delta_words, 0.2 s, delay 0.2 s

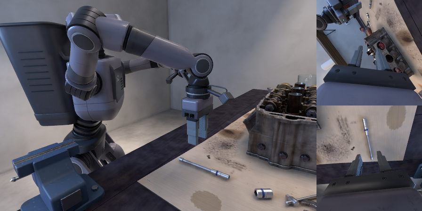R 105 253 510, 0 100 -1, -64 -1 -77, 45. L 170 150 782, 38 36 -85, 45 73 51, 39. Camera 358, -1 28 96, 100 5 0

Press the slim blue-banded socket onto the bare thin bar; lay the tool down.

done
